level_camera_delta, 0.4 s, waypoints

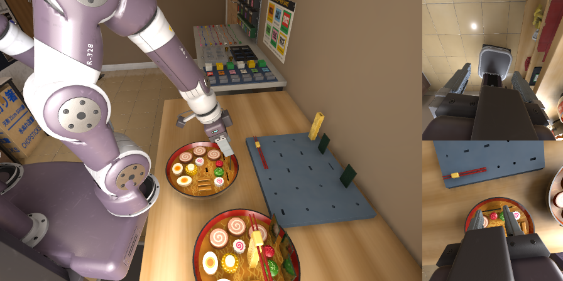R 34 432 459, 37 93 4, 9 1 -100, 46. L -441 490 598, 0 100 0, 99 0 -10, 94. Base. Camera 594, -2 67 75, 100 3 0

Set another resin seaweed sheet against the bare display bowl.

R557468517500500499506 L500500500 B500500500
